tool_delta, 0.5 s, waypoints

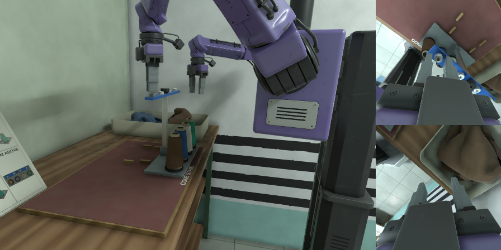R 45 105 1141, 0 100 0, -69 0 73, 50. L -106 60 721, 0 100 0, -31 0 95, 25. Base. Camera 341, 1 23 97, 100 -3 0

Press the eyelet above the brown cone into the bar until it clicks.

R501500500 L501500500500500500475 B500500500
